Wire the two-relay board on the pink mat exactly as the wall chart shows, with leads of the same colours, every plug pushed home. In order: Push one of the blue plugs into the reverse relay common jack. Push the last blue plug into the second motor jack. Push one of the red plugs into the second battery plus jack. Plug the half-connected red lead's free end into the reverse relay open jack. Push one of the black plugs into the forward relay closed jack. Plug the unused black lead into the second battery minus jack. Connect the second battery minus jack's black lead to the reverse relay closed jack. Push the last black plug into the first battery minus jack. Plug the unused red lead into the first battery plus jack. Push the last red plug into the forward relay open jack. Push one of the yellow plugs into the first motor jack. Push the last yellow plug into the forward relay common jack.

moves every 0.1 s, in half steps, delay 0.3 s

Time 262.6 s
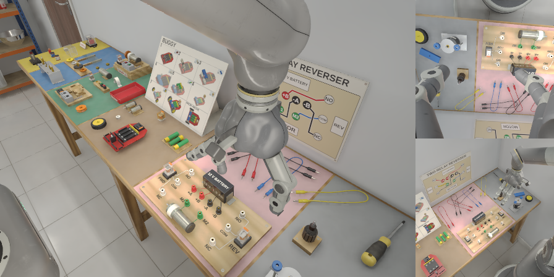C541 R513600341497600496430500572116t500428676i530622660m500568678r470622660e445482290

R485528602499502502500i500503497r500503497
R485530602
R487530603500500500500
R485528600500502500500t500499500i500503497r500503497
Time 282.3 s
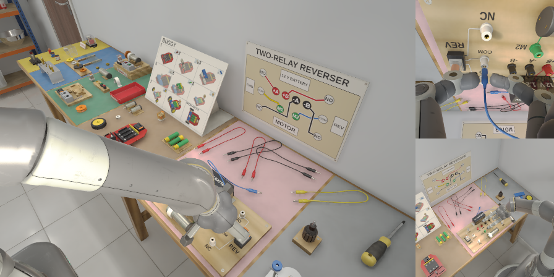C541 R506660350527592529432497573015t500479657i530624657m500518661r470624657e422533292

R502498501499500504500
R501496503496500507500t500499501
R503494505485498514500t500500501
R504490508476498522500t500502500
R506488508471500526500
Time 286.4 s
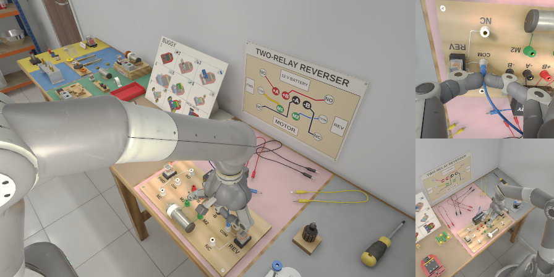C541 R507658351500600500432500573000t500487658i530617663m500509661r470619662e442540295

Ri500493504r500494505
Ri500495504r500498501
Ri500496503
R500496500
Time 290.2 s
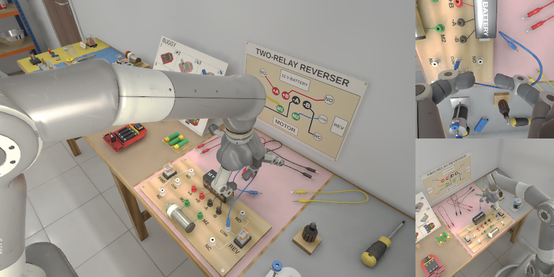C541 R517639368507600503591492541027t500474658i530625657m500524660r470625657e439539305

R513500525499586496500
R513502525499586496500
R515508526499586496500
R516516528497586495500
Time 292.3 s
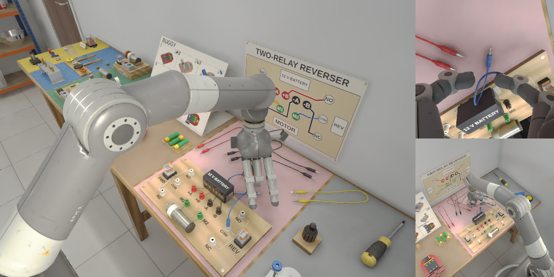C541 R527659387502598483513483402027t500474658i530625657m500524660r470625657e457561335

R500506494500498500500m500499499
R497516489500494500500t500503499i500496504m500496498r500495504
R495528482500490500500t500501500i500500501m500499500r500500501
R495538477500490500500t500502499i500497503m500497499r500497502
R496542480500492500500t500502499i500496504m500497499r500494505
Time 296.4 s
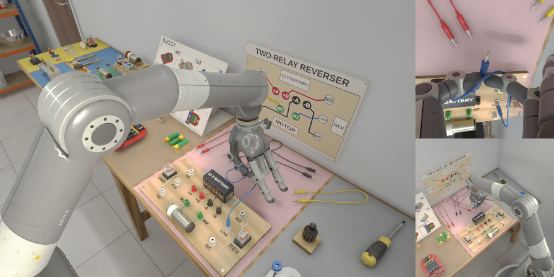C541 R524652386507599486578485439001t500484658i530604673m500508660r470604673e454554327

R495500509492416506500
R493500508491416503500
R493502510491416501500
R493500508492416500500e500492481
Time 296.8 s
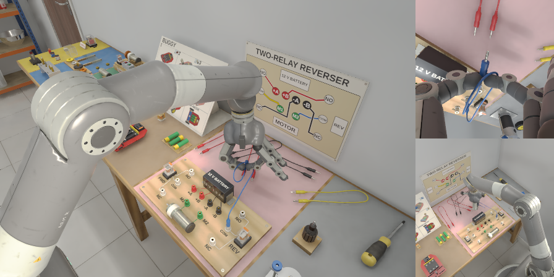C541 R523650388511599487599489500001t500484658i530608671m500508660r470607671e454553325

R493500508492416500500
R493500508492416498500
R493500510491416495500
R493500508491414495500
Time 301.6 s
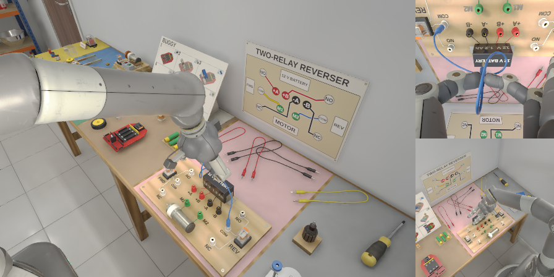C541 R494636371523596515440502580001t500484658i530607671m500509661r470607671e411532298

R474530471501506496500
R489550482
R495560494
R498554499500500500500
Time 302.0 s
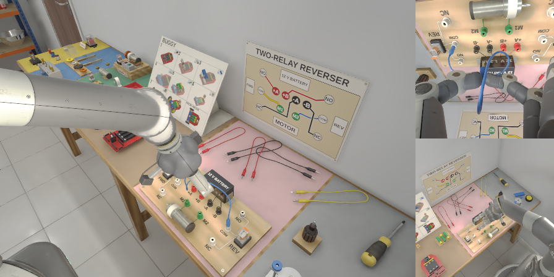C541 R486638363530594516445504583001t500484658i530607671m500509661r470607671e392532300

R500538500
R500522500
hold
hold
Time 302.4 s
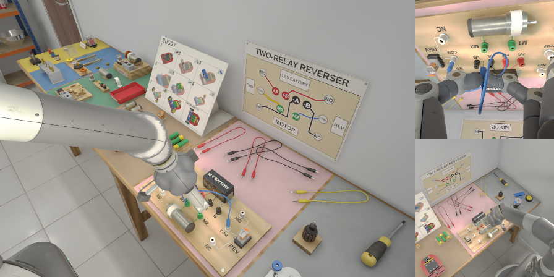C541 R485650361530594515445504584001t500484658i530607671m500509661r470607671e399532300

hold
hold
R501508498504500499500
R501516496507500498500
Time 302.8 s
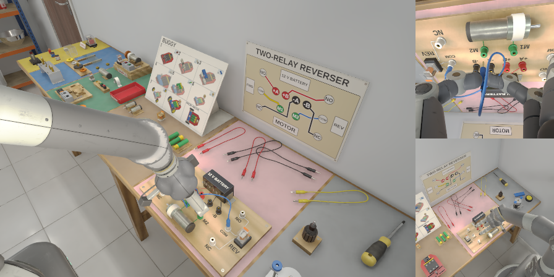C541 R485652361530594515445504584001t500484658i530607671m500509661r470607671e400532300

R501522498507500498500
R503526499507500498500
R503526499
R501520498502500501500
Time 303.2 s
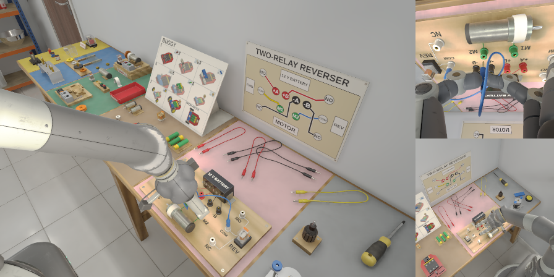C541 R485655361531593519445501584001t500484658i530607671m500509661r470607671e401532299

R500514500502500501500
R500512500
hold
hold
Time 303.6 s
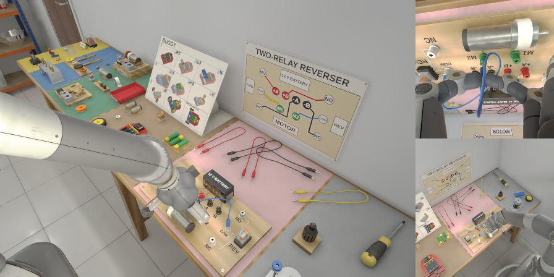C541 R486659361531593521445499584001t500484658i530607671m500509661r470607671e405532299

hold
Rt500506497i500501500m500490494r500501500
Rt500500501m500499500
Rt500498500m500501500
Rt500497500i500500501m500503500r500500501
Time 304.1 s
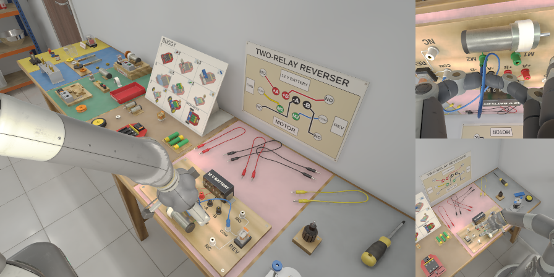C541 R486660361532592521445499584002t500484658i530607671m500509661r470607671e406532299

Rt500495500i500498502m500505500r500498502
Rt500495500i500504497m500508500r500504497
Rt500499500i500512492r500512492
Ri500510493m500504499r500509493
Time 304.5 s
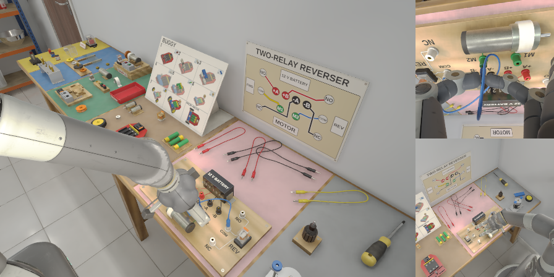C541 R486660361531593521445499584007t500481658i530606672m500512661r470606672e406532299

Ri500509493r500509493
Ri500506495
Rr500507494
R500498500i500505496
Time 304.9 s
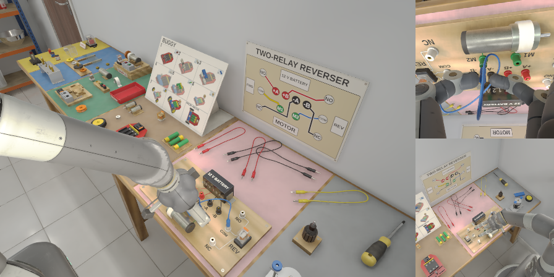C541 R486660361531593521445499584014t500480658i530616664m500518660r470613666e406532299

Ri500505496r500505496
R500496500497500503500i500505496r500505496
R502494501493500510500i500503497r500505496
R505494504487500521500r500505495
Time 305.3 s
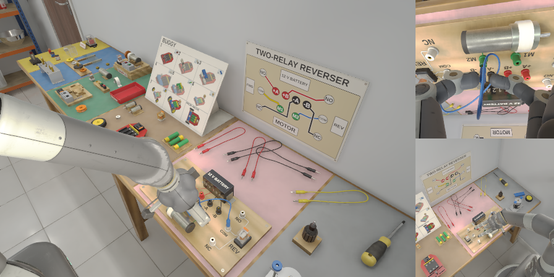C541 R486660361531593521445499584014t500480658i530621660m500518660r470617664e406532299

R509492505480500529500r500504496
R511490504477500535500i500501499r500504496
R510490503478500531500r500503497
R506494502485500522500
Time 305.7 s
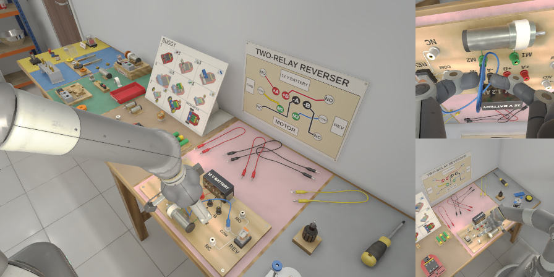C541 R486658361518598512445499584014t500480658i530624658m500518660r470620661e417532297

R502498501492500512500e547514496
R500498500496500505500r500503497
Rr500503497
Rr500503497
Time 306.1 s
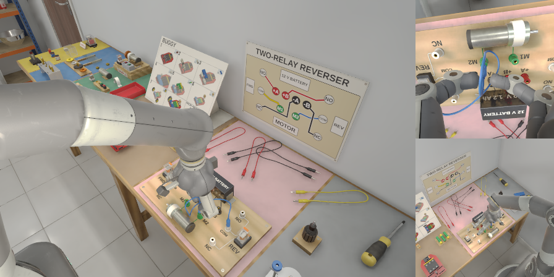C541 R487657362501600501445500584014t500480658i530624657m500518660r470619662e433536296

Rr500503497
Rt500505499m500495500r500507494
R502500501r500508493
Rt500505500m500495500
Rt500504500m500495500
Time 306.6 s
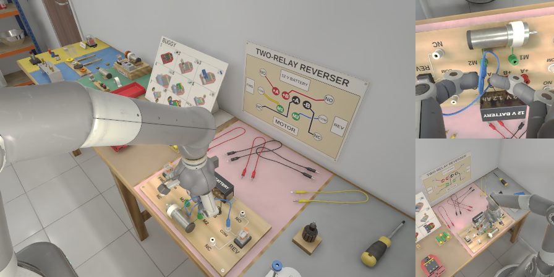C541 R487657362500600500445500584012t500481658i530624657m500517660r470617663e434536296

Rt500503500m500495500
Rt500504500m500495500
Rt500504500m500495500
Rt500504500m500494500
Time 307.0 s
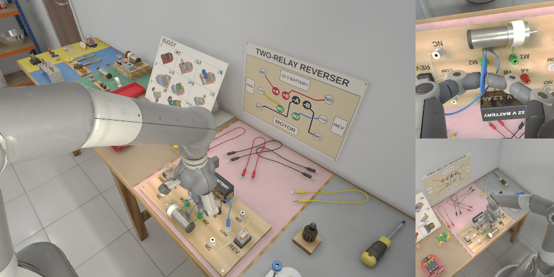C541 R487657362500600500445500584001t500486658i530624657m500511660r470621660e434536296

R500500500t500503498i500499501m500494497r500503497
Rt500504497i500497503m500493496r500501499
Ri500496504
Rr500501499
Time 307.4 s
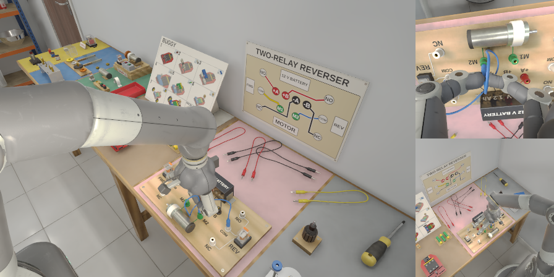C541 R487656362500600500445500584000t500487659i530624657m500509662r470621660e434536296

R500500500i500499501r500501499
hold
hold
hold
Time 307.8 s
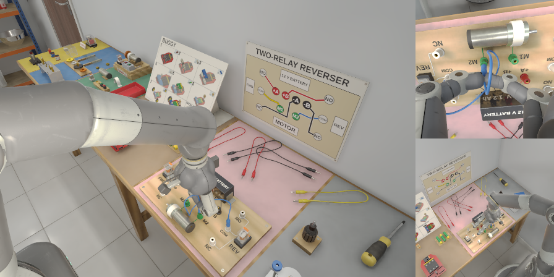C541 R487656362500600500445500584000t500487658i530621660m500509661r470619662e434536296

R500504500
R498508499
R499514497
R499520497
R498524499
R498522499
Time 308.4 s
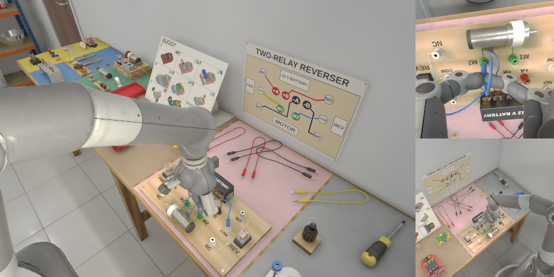C541 R487657362500600500445500584000t500488657i530621660m500509660r470618663e435537296

R498520499
R500516500
R500512500t500505500i500499500m500492498r500502498
R500506500
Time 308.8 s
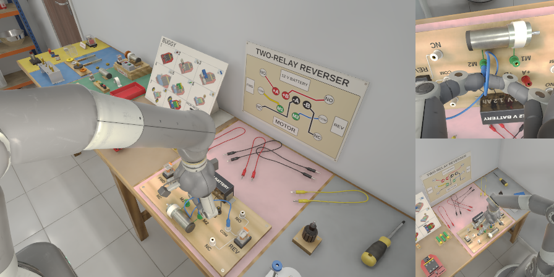C541 R487659362501600500445500584000t500487656i530621660m500509658r470618663e436537296

R498504499t500505499i500499501m500491497r500502498
Rt500504499i500497502m500493498
hold
Ri500498501r500505496
hold
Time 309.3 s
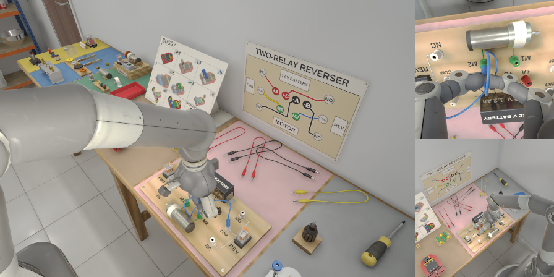C541 R487658362500600500445500584000t500488657i530620661m500509659r470616665e435537296

R500504500
R500500500
R500496500t500504499i500500501
R500494500i500499501r500499500
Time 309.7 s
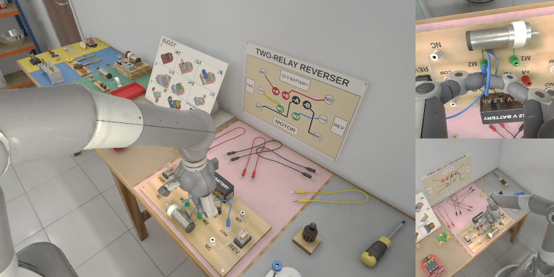C541 R487658362500600500445500584000t500488657i530617663m500509659r470619662e435537296

R500494500t500503499i500495504m500494498r500498502
Ri500496503r500497502
Ri500495504r500498501
Ri500496503r500498502
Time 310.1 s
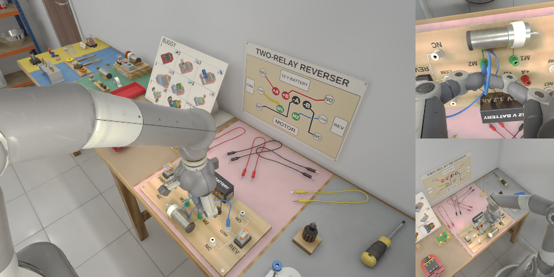C541 R487658361500600500445500584000t500487658i530616664m500509661r470618663e435537296

Ri500497502r500494504
Ri500499500
hold
R500496500i500498501r500496502
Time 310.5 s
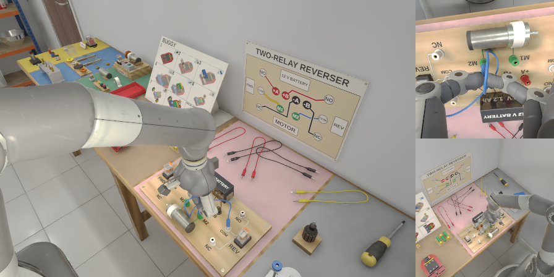C541 R487657362500600500445500584000t500487659i530611668m500509661r470614666e435537296

Ri500495503r500496502
Rr500496502
hold
hold
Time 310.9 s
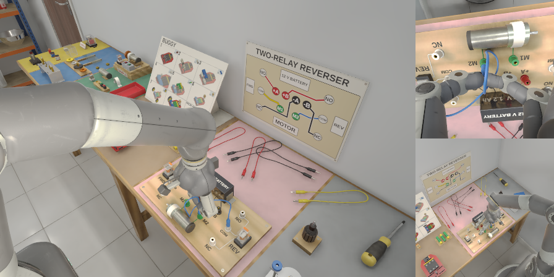C541 R487657362500600500445500584000t500487659i530608669m500509661r470607670e434536296

Rt500502498i500501499m500496497r500502499
Rt500496499i500509494m500504498r500509494
Rt500489499i500516489m500512499r500516489
Rt500488500i500517488m500514499r500516488
Rt500490500m500511500r500510492
Rt500495500r500505496
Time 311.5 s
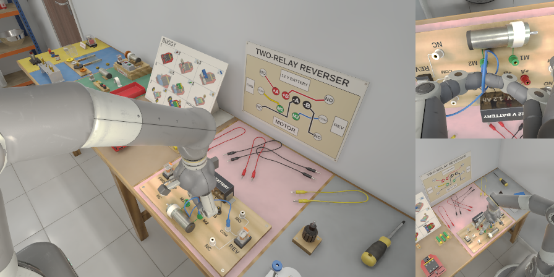C541 R487657362500600500445500584003t500485659i530611668m500511660r470611667e434536296

hold
Ri500502498
hold
hold
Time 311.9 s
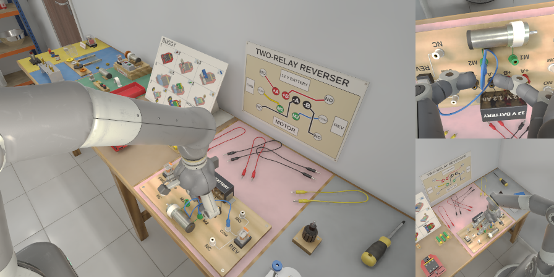C541 R487657362500600500445500584027t500474658i530623659m500524660r470625657e434536296

hold
R500498500
R500494500i500503497
R500488500
R500472500
R500450500
R500432500
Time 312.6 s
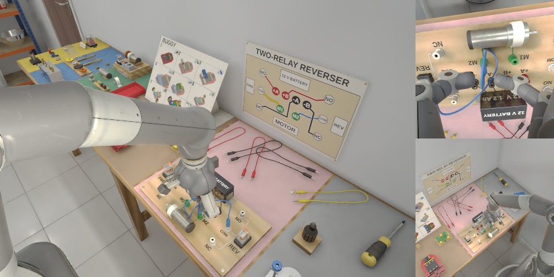C541 R487656362500600500445500584027t500474658i530623659m500524660r470625657e433536296

R500422500
R505424504
R512432510
R528454525501496503500
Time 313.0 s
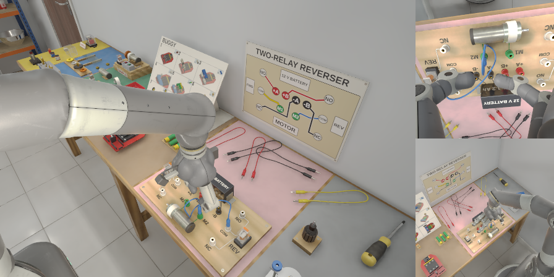C541 R487644362500600500445500584027t500474658i530622659m500524660r470625657e424534296

R548484547501492503500
R568508563503490503500
R580520573505490504500
R583524576505488504500e623562528
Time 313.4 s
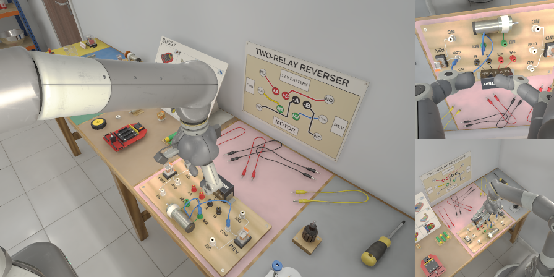C541 R491631366500600501443499582027t500474658i530622659m500524660r470625657e430535296

R582524578505486504500e613568540
R580528578506488502500e595570551
R575532574506488502500
R568542565504490501500
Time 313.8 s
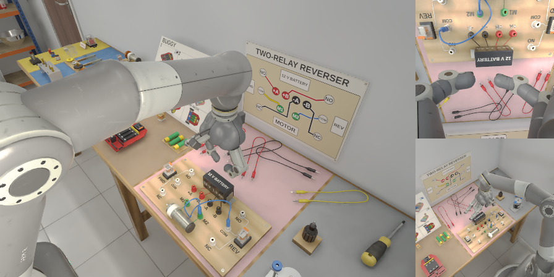C541 R508635382496600504436495577027t500474658i530622659m500524660r470625657e457548303

R557556552504492499500
R546568542
R535572534503496499500
R529564528
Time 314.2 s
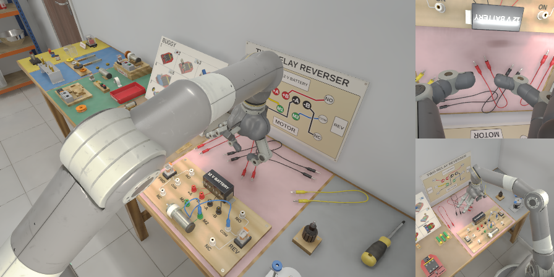C541 R524643397493600505431491572027t500474658i530622659m500524660r470625657e472564315

R521546519503498499500
R512524510
hold
hold
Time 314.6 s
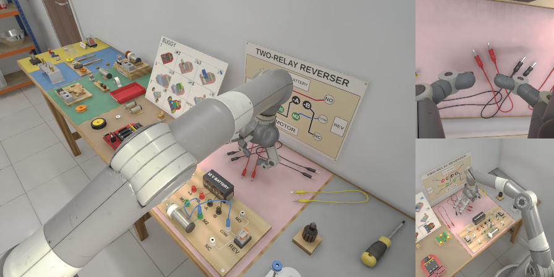C541 R531658404492599506429490570027t500474658i530622659m500524660r470625657e478575322

hold
R500512500
R499526502499500497500
R499544502497500497500
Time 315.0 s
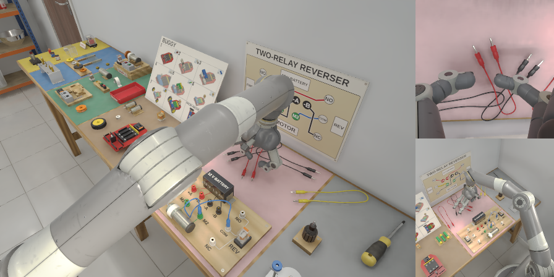C541 R532660405493599507429490569027t500474658i530622659m500524660r470625657e478575322

R499554504497500497500
R501550503
R500538500499500497500e511516499
R498524499
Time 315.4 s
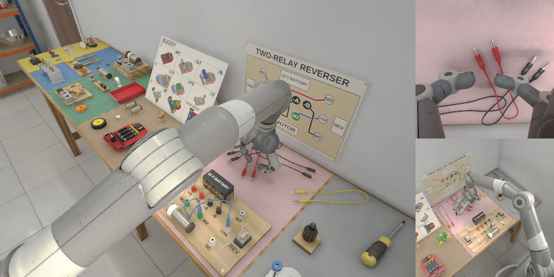C541 R532668405494600505429492570027t500474658i530622659m500524660r470625657e480578324

R500514500
hold
hold
Rt500501501i500502498m500499501
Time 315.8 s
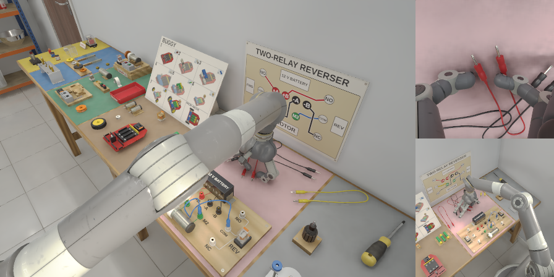C541 R532674405496600505429494570026t500474657i530622659m500524660r470625657e481580324

Rt500504501m500496501
hold
Ri500503497m500495500
Rt500503501m500494500
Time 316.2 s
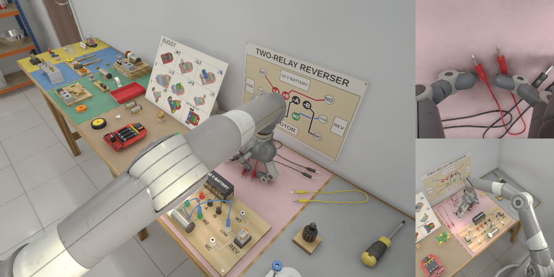C541 R532674405496600505429494570025t500475657i530622660m500523660r470625657e481580324

Rm500495500
Rt500498501m500495500
Rt500498500m500495499
Rm500495499
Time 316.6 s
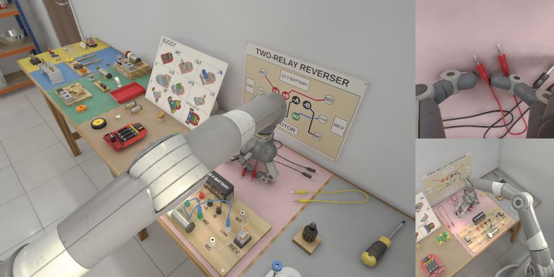C541 R533674405496600504429494570016t500477658i530621660m500517660r470625657e481580323

Rm500495500
Rm500495500
Rt500502501m500499500
Rt500504500i500502498m500498498r500498502
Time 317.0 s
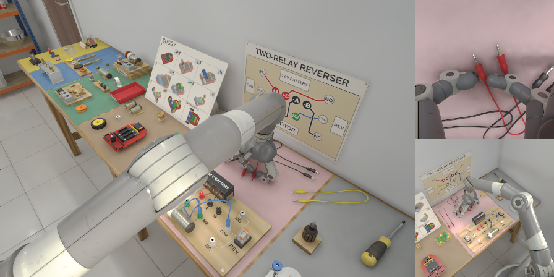C541 R533674405496600504429494570012t500476657i530621660m500511660r470625657e481580324

Rt500505500i500499501m500497498r500495505
Rt500506499i500496503m500495497r500492506
Rt500504500i500495503m500497499r500492506
Rm500497499r500492506
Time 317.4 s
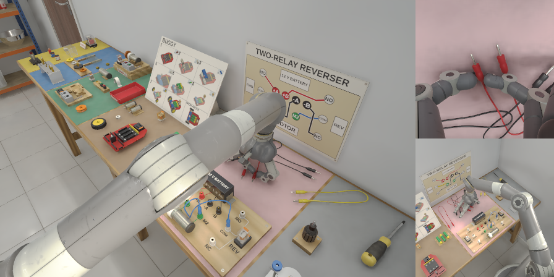C541 R533674405496600504429494570007t500477657i530620661m500508659r470624658e481580324

R500502500t500503500i500494504m500496499r500492506
R500498500t500504499i500492505
R500486500i500492505m500495498r500492506
R501472498t500505499i500492505m500494497r500492506
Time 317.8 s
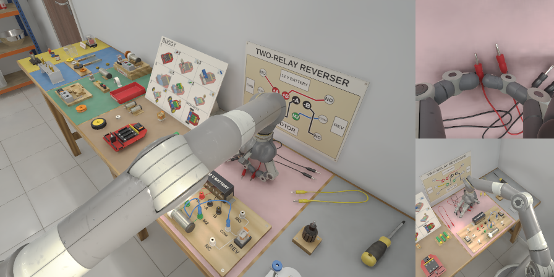C541 R532674405496600505428493569004t500480657i530614665m500507659r470619661e481580323

R497454497i500493504m500493496r500492505
R491438495501502496500t500505498i500492504m500492496r500492505
R478436489507502490500t500505498i500493504r500492505
R465446478512504481500i500495503r500492505
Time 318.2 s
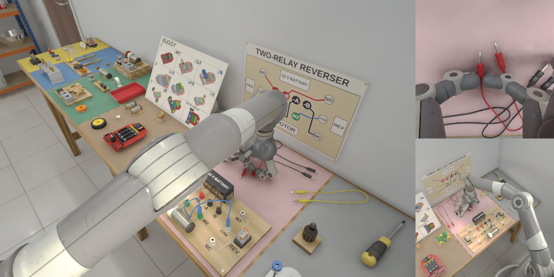C541 R532670405495600505428493569002t500481657i530605671m500506660r470611667e480577323

R456458474516506476500i500496502r500492504
R450480472517506474500
R448500471517504474500
R454514473515502480500m500491495r500497501
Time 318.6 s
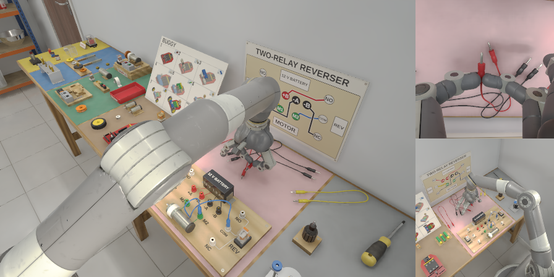C541 R527657402506599512430496571001t500482657i530597675m500506660r470602673e470561311

R465524478510502488500
R480526485
R490520491
R494510494500500500500e504502493
